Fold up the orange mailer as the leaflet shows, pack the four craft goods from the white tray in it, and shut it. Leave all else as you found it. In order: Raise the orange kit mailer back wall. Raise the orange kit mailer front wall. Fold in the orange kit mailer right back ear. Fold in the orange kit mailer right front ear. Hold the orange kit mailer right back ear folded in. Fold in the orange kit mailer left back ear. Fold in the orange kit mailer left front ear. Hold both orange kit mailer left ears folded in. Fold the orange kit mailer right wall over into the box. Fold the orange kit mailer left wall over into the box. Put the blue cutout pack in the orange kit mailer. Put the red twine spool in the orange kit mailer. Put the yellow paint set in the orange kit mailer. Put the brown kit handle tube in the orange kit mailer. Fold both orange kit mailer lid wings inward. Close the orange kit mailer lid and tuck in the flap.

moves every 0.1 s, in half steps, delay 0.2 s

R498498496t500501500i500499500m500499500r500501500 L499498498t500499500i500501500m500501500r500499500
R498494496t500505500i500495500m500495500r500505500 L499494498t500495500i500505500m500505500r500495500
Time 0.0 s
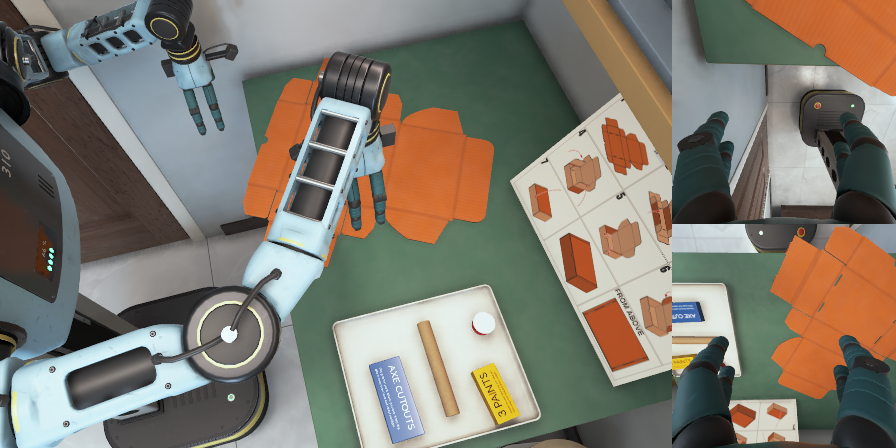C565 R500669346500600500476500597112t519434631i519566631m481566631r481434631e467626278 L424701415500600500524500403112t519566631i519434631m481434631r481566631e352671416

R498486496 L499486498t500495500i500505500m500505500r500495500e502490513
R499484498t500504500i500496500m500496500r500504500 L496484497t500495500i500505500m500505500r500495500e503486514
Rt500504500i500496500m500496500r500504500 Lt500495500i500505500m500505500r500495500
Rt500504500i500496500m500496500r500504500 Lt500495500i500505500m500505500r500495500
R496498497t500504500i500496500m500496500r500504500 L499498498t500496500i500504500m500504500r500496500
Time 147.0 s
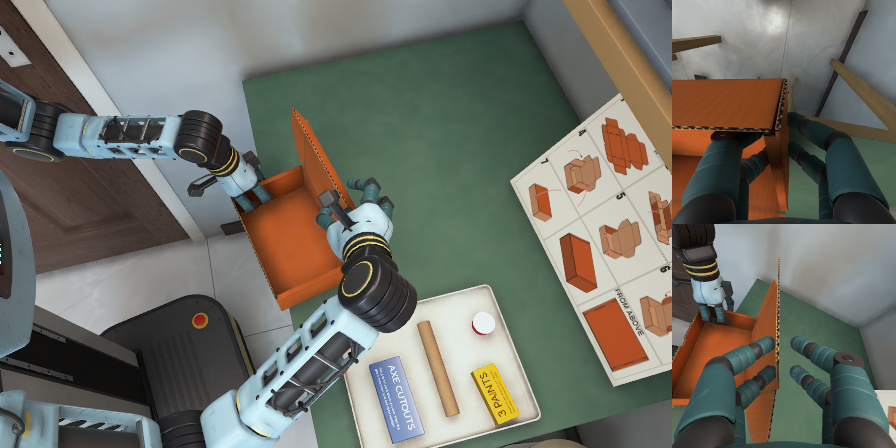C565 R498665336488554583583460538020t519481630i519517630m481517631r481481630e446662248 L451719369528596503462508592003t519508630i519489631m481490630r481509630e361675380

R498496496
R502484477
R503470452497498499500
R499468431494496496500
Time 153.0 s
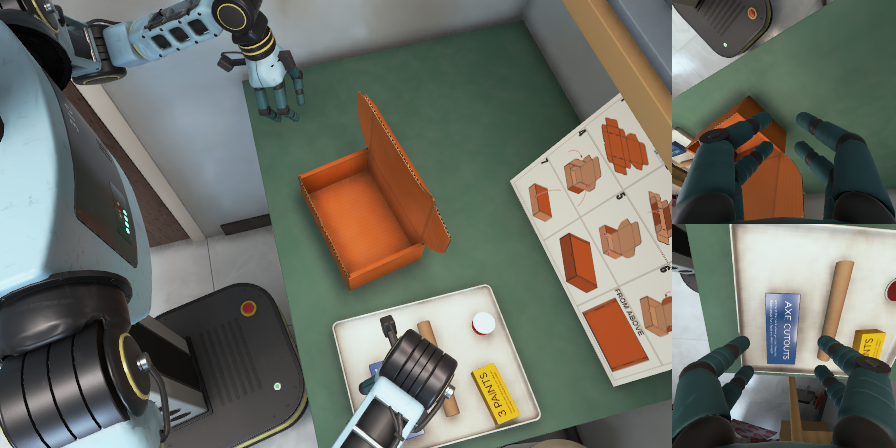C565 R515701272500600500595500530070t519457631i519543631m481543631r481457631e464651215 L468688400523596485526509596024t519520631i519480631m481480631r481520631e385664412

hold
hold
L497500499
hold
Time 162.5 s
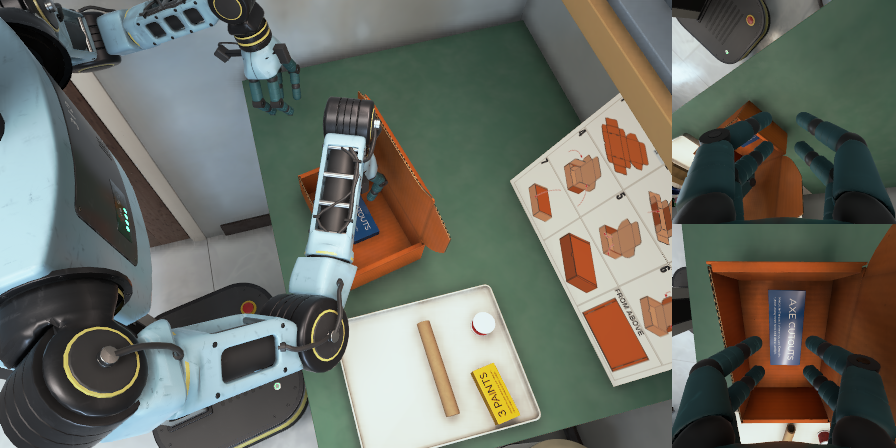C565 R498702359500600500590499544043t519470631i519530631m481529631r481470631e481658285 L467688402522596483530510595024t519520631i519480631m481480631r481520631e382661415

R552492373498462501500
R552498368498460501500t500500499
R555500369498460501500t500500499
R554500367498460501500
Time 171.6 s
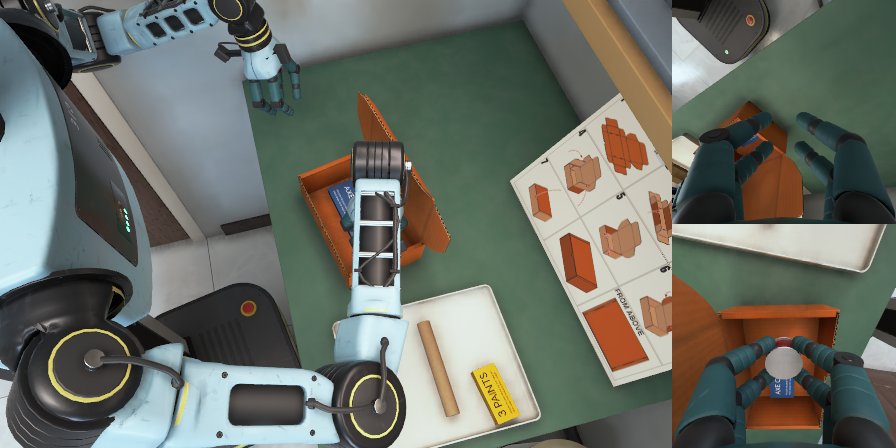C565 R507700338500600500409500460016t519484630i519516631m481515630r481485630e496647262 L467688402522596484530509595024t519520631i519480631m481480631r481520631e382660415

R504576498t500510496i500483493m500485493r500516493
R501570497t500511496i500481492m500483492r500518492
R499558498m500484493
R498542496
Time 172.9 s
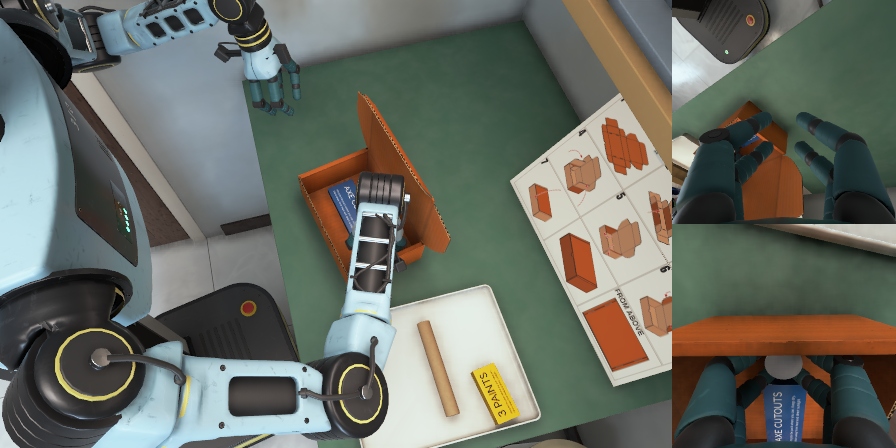C565 R508721339500600500409500459016t519483631i519516631m481515630r481484631e492652265 L467688402522596484530509595024t519520631i519480631m481480631r481520631e382660415

Rt500496500i500504500m500504500r500496500
Rt500494500i500507500m500507500r500493500
Rt500493500i500508500m500508500r500493500
Rt500496500i500505500m500505500
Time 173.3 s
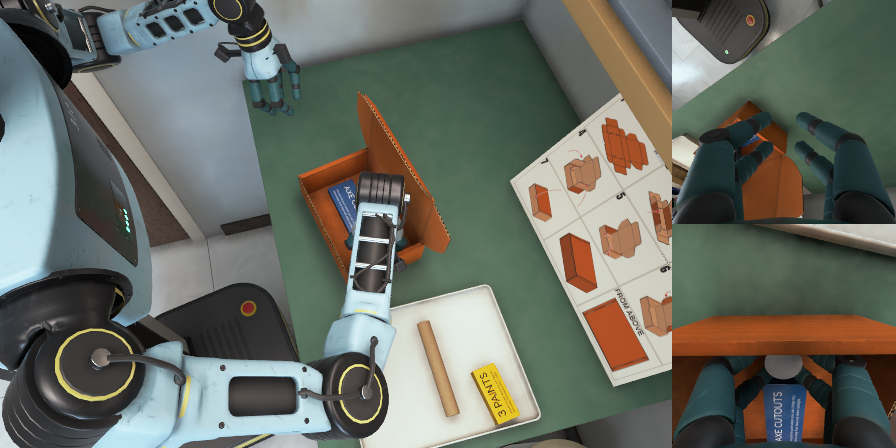C565 R508721339500600500409500459022t519480631i519519631m481518630r481481631e492652265 L467688402522596484530509595024t519520631i519480631m481480631r481520631e382660415

Rt500499500i500502500r500498500
hold
Ri500499500
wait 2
R496464497t500488500i500512500m500512500r500488500
R496428497
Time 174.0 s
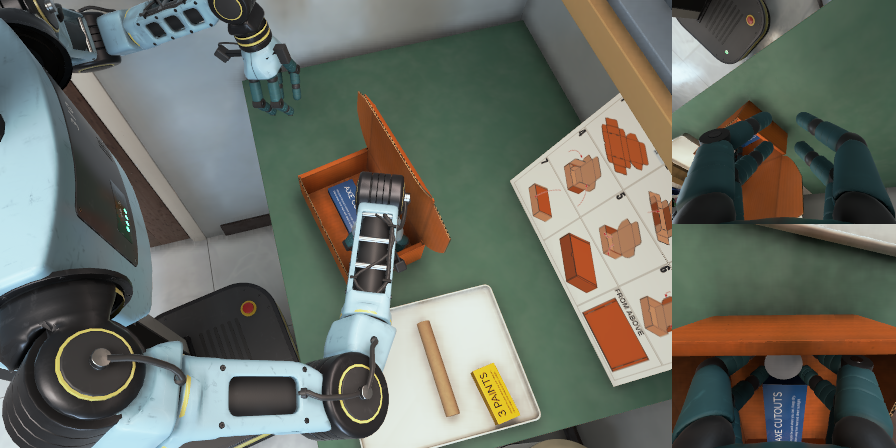C565 R508721339500600500409500459032t519476631i519524631m481524630r481476631e492652265 L467688402522596484530509595024t519520631i519480631m481480631r481520631e382660415

R496402496
R497396490m500505500
R506408468
R520424441
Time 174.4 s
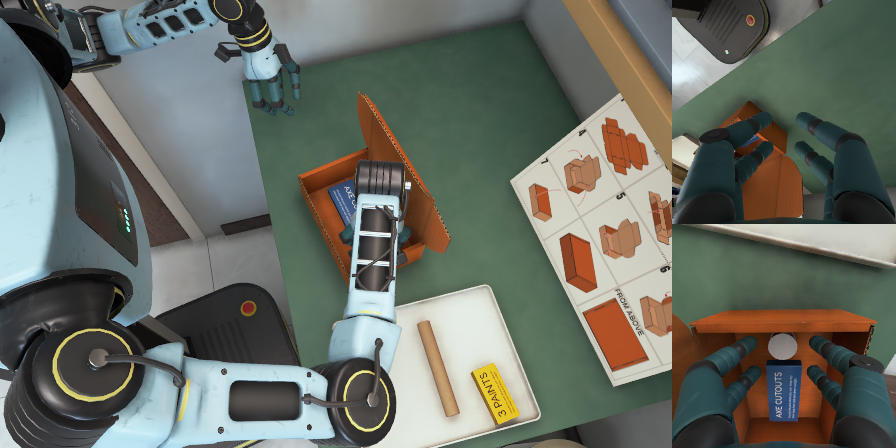C565 R508710338500600500409500459054t519464631i519535631m481535631r481465631e494650263 L467688402522596484530509595024t519520631i519480631m481480631r481520631e382660415

R534452411
R544476393498502501500
R548492382
R549496379
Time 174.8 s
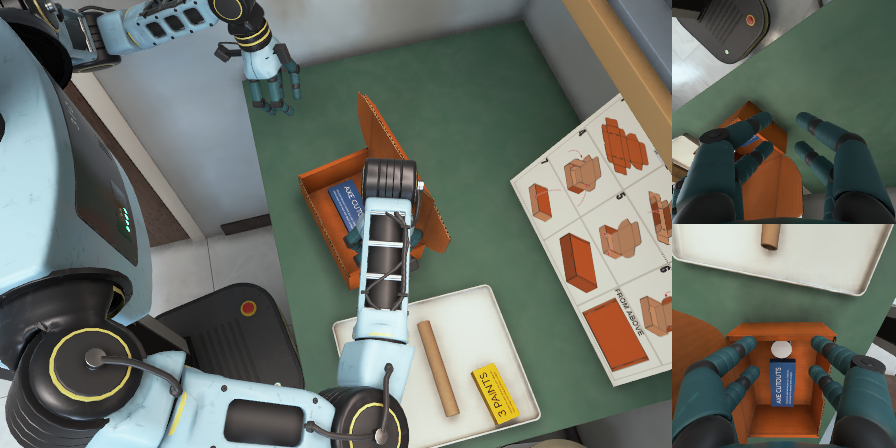C565 R512698326500600500409501459055t519464631i519536631m481536631r481464631e496644251 L467688402522596483530510595024t519520631i519480631m481480631r481520631e382661415

R552498380498502501500
R556500384
R564502387
R572504394500502500500
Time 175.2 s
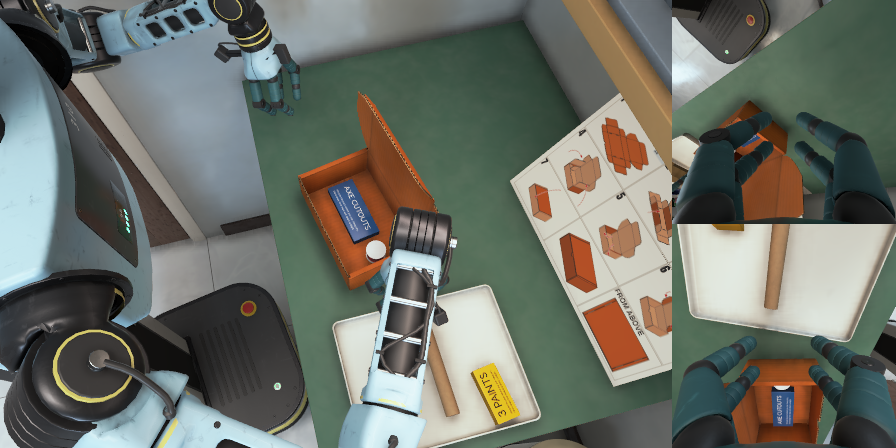C565 R521698306500600500408500460055t519464631i519536631m481536631r481464631e493640235 L467688402522596483530509595024t519520631i519480631m481480631r481520631e382661415

R583504402
R592506411500504500500
R597508417
R602508422
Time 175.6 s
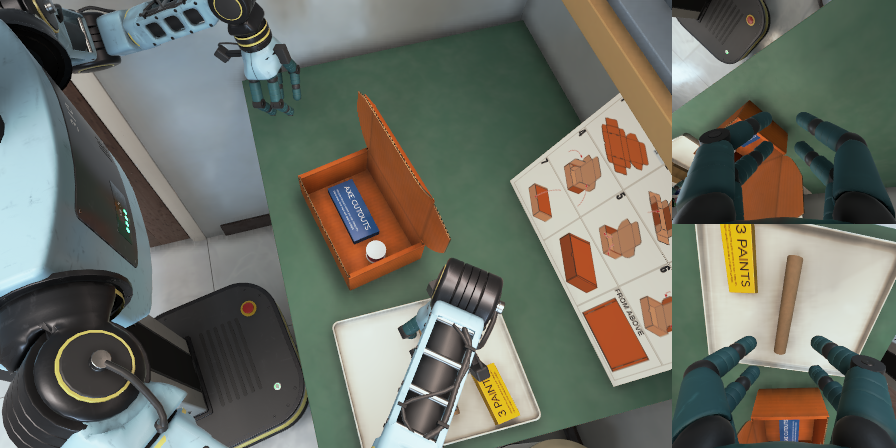C565 R532699291500600500408500461055t519464631i519536631m481536631r481464631e491636228 L467688402522596484530509595024t519520631i519480631m481480631r481520631e382661415

R604508425499502498500
R597508431
R569506450
hold
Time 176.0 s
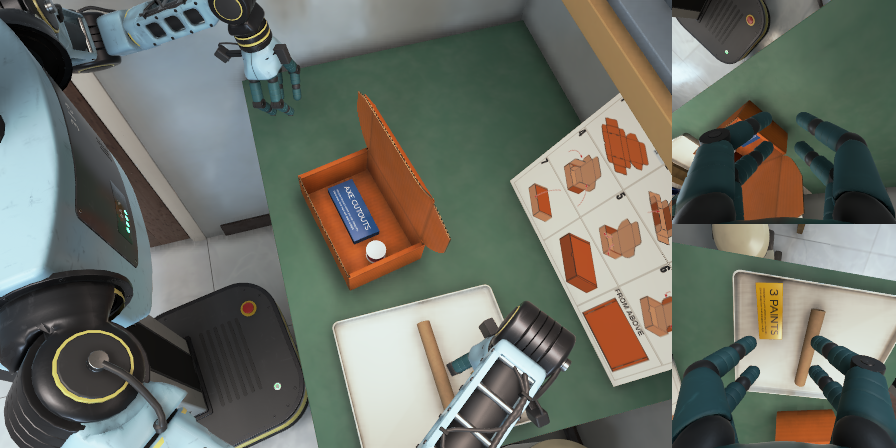C565 R550700278499600501407499462055t519464631i519536631m481536631r481464631e492634228 L467688402522596484530509595024t519520631i519480631m481480631r481520631e382661415

hold
hold
hold
hold
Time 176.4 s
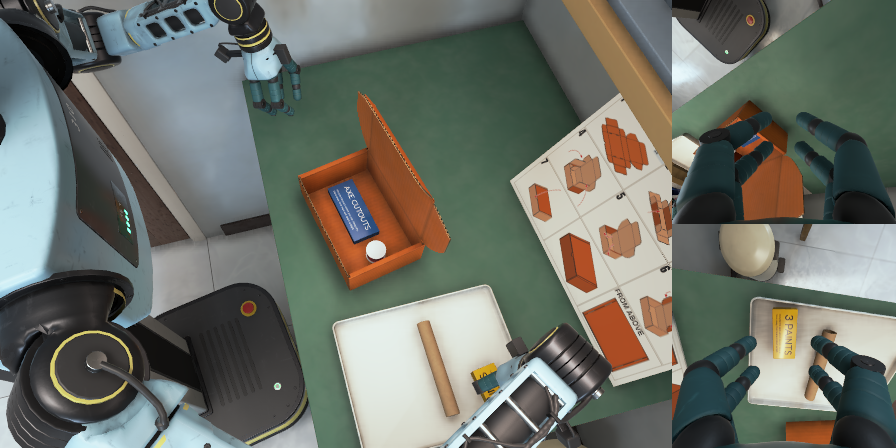C565 R556701273499600500407499463055t519464631i519536631m481536631r481464631e494634230 L467688402522596484530509595024t519520631i519480631m481480631r481520631e382660415

R498534501499504498500
R498568501
R496584502500504500500
R496580500500504500500
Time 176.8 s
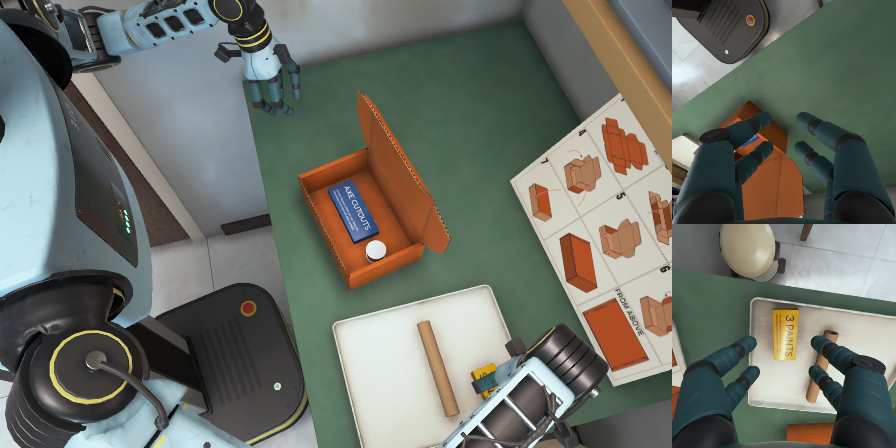C565 R556704273500600500407500464055t519464631i519536631m481536631r481464631e494635231 L467688402522596484530509595024t519520631i519480631m481480631r481520631e382660415

R496568500
R497558499
R497538499
hold
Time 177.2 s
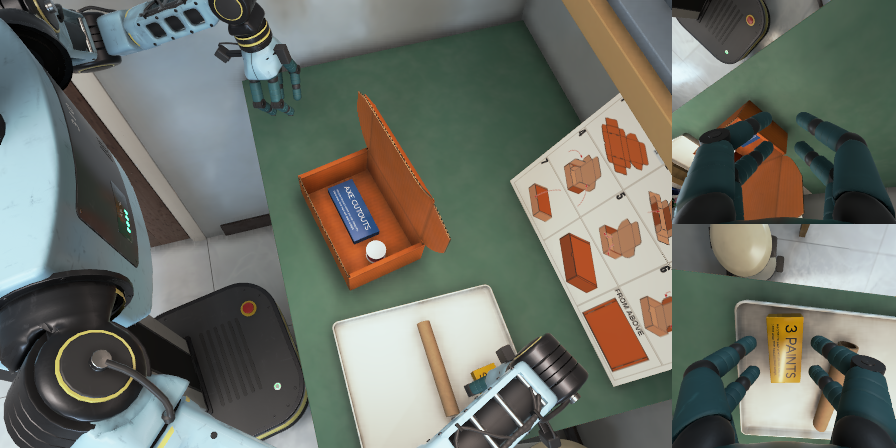C565 R556718273499600500406499465055t519464631i519536631m481536631r481464631e493640236 L467688402522596484530509595024t519520631i519480631m481480631r481520631e382660415

hold
hold
hold
R498498501t500505500i500495500m500495500r500505500
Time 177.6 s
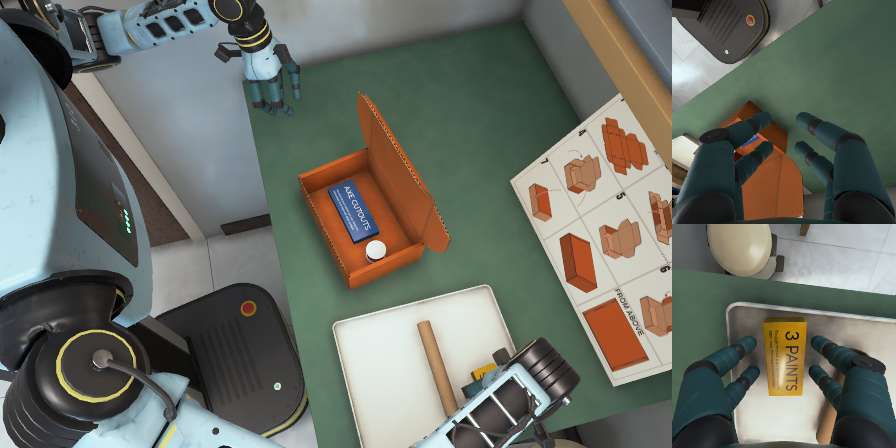C565 R556721273500600500406500465055t519464631i519536631m481536631r481464631e493641237 L467688402522596484530509595024t519520631i519480631m481480631r481520631e382660415

hold
Rt500505500i500495500r500505500
Rt500505500i500495500m500495500r500505500
Rt500505500i500495500m500495500r500505500
Rt500505500i500495500r500505500
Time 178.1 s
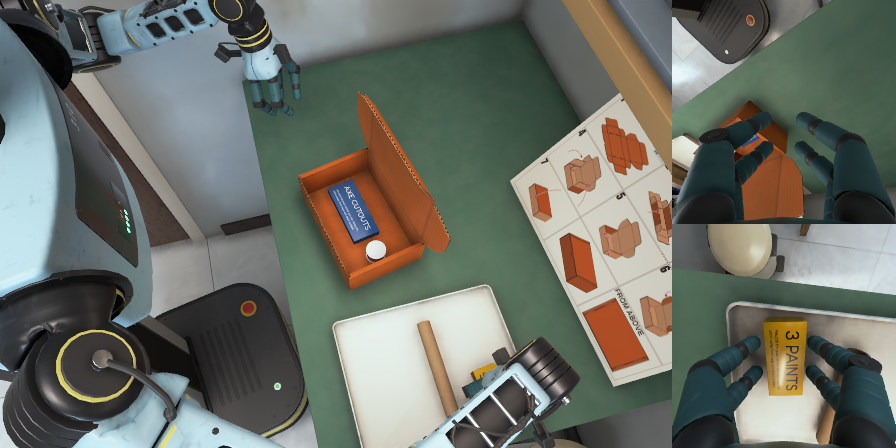C565 R556721273500600500406500465047t519469631i519532631m481532631r481468631e493641237 L467688402522596484530509595024t519520631i519480631m481480631r481520631e382660415

Rt500505500i500495500m500496500r500504500
Rt499500500i500498500m500496500r500505500
Rt500499500i500500499m500501500
Rt500505499i500492498m500494499r500506499
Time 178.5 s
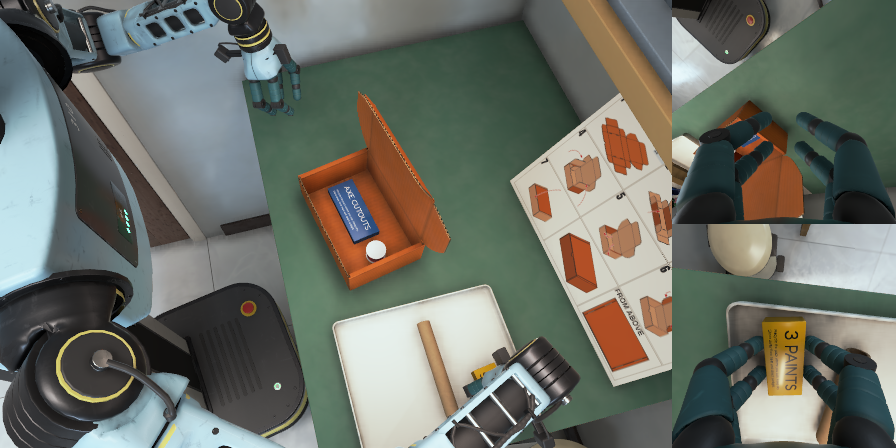C565 R556721273500600500406500465037t519474631i519527631m481528631r481473631e493641237 L467688402522596484530509595024t519520631i519480631m481480631r481520631e382660415

Rt500511497i500484496m500486496r500514496
Rt500514496i500478493m500479494r500520493
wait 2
R497462499e504480487
R493428504
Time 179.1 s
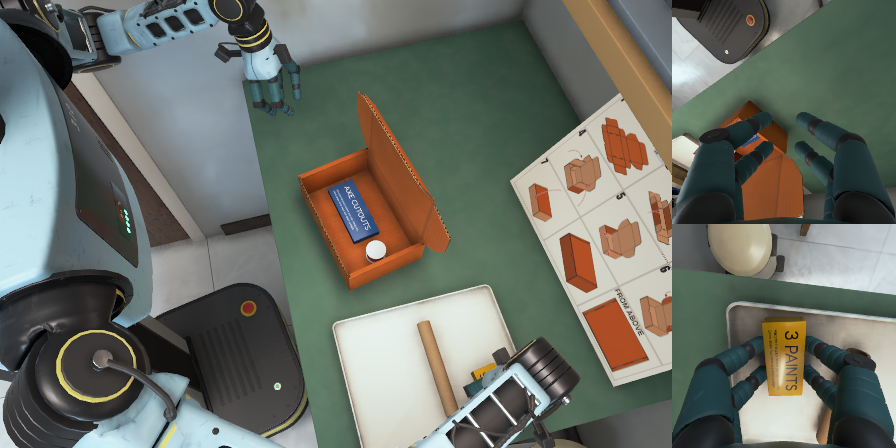C565 R556721273500600500406500465034t519475630i519526631m481526631r481476631e493641237 L467688402522596484530509595024t519520631i519480631m481480631r481520631e382660415

R472410516
R447416533
R422434550
R406452563
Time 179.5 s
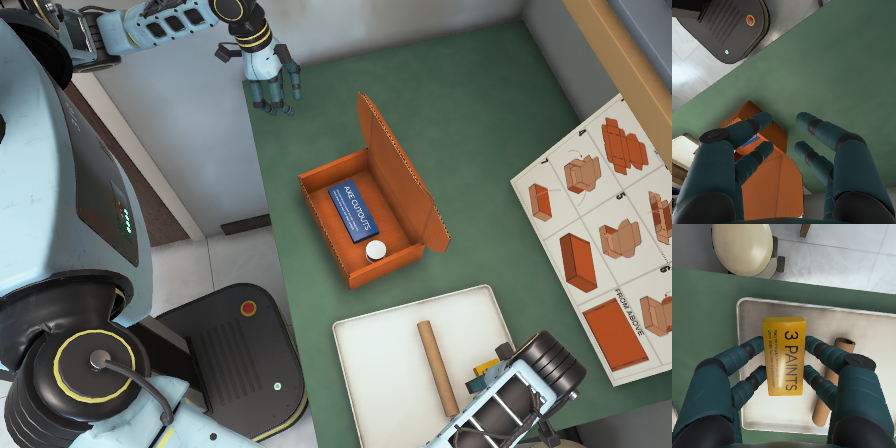C565 R555712274500600500406500466034t519475630i519526631m481526631r481476631e493637233 L467688402522596484530509595024t519520631i519480631m481480631r481520631e382660415

R396462570
R396468575
R399472580
R403478587501498502500
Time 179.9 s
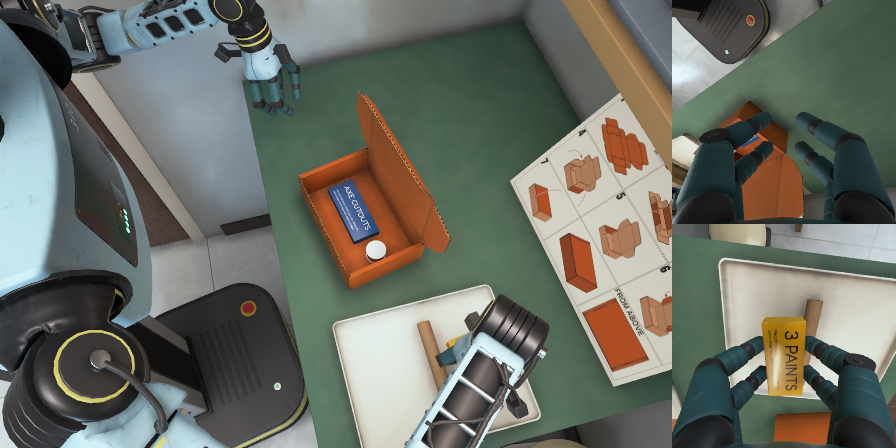C565 R541703284501600500406501466034t519475630i519526631m481526631r481476631e491635227 L467688402522596484530509595024t519520631i519480631m481480631r481520631e382660415

R413484598
R422490607501496502500
R433494612
R439498616501496502500
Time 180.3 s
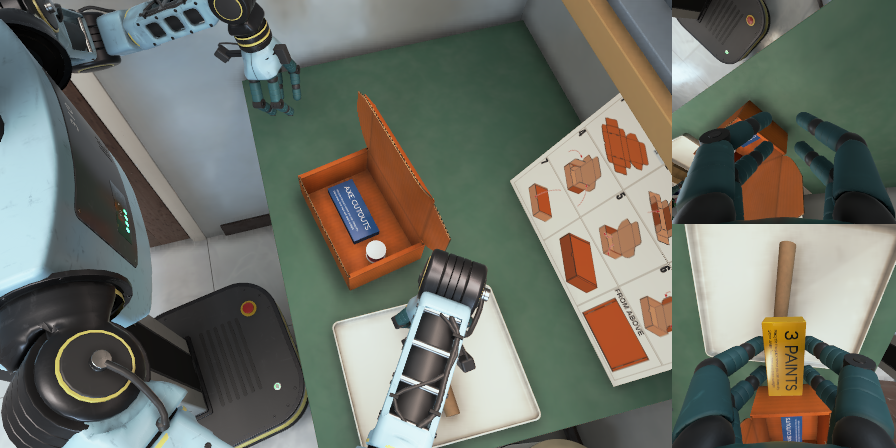C565 R526699298501600500406501465034t519475630i519526631m481526631r481476631e492638230 L467688402522596484530509595024t519520631i519480631m481480631r481520631e383660415

R442498616
R443500618500496500500
R443500618500496500500
R445500617502496499500
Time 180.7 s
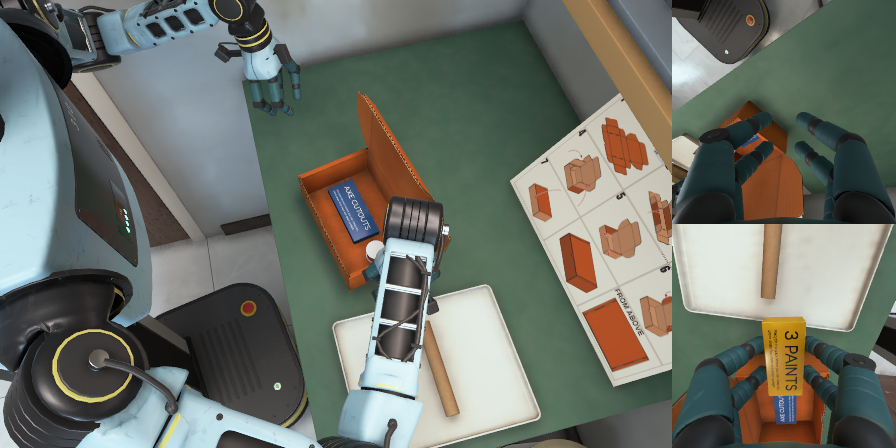C565 R514699320500600500407500463034t519475630i519526631m481526631r481476631e496644248 L467688402522596484530509595024t519520631i519480631m481480631r481520631e382660415

R444500616502496499500
R444500616502496499500
R445500617502496499500
R448500611502496499500
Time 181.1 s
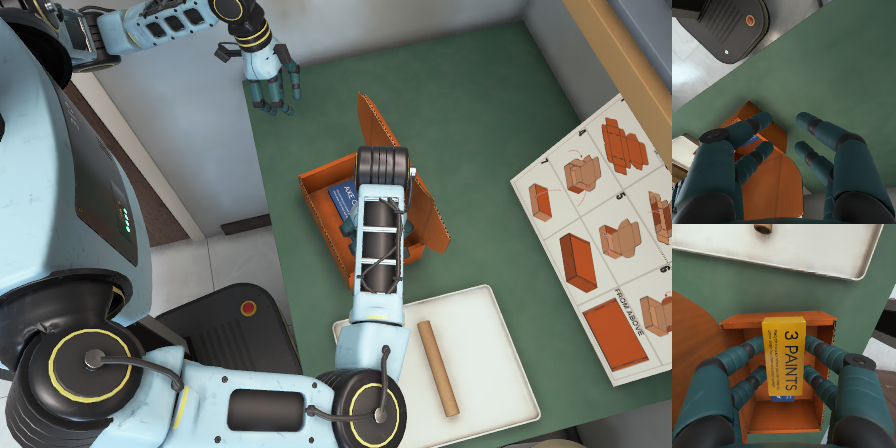C565 R506699340500600499408500461034t519475630i519526631m481526631r481476631e496647267 L467688402522596484529509595024t519520631i519480631m481480631r481520631e382660415

R463500577
R480498539
hold
hold
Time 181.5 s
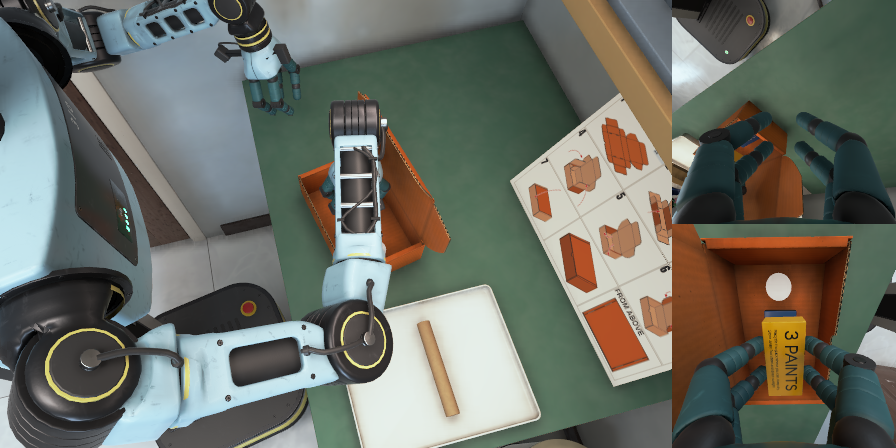C565 R498699357500600499409500459034t519475630i519526631m481526631r481476631e493647281 L467688402522596484529509595024t519520631i519480631m481480631r481520631e382660415

hold
hold
hold
R503528501
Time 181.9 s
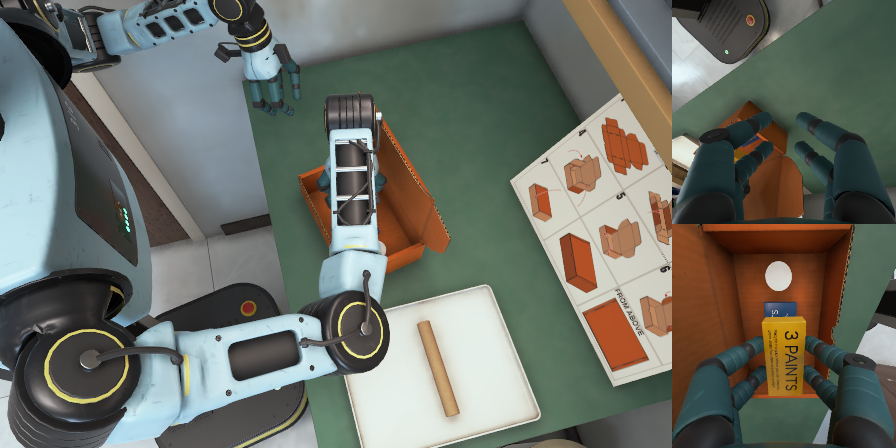C565 R498699358500600500409500459034t519475630i519526631m481526631r481476631e493647282 L467688402522596484530509595024t519520631i519480631m481480631r481520631e382660415

R507558501
R507580501
R506582499
R503568496
